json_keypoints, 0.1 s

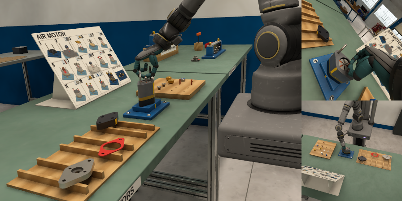R 461 -41 101, 3 11 -99, 90 43 7, 0, tips 15 32 90, 16 44 92, 6 37 55. Base. Camera 50 783 306, 41 -86 -29, -91 -42 -5
{"arm": {"points": [458.0, -53.3, 220.4, 452.4, -44.8, 100.4, 470.4, -36.3, 101.8], "thumb": [14.9, 31.8, 90.2], "index": [15.9, 43.8, 91.8], "middle": [5.6, 36.9, 55.1]}, "base": [0.0, 0.0, 0.000]}

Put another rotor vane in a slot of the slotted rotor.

{"arm": {"points": [459.8, -56.3, 212.9, 452.4, -45.5, 93.2, 470.9, -36.9, 94.6], "thumb": [14.9, 32.8, 90.2], "index": [16.1, 41.7, 90.7], "middle": [5.6, 36.9, 58.1]}}
